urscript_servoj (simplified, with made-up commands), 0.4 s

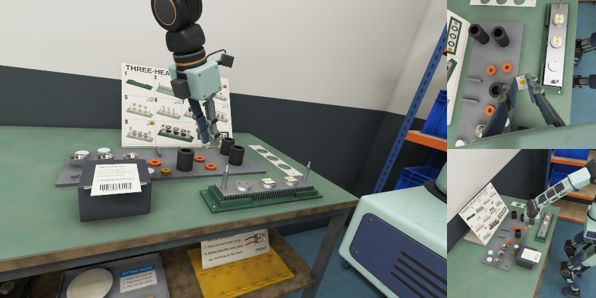R joints -64 39 -36 103 -4 49 106, 468 182 132, 16 -41 -90, -94 -35 -1, 23. Torso joints 363. Base. Camera -16 397 291, 83 -45 -33, -42 -90 15
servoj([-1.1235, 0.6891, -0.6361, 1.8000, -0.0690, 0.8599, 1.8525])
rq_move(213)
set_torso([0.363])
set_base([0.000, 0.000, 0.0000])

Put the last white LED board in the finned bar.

servoj([-1.1735, 0.6322, -0.7106, 2.0225, 0.0066, 0.8403, 2.0626])
rq_move(223)
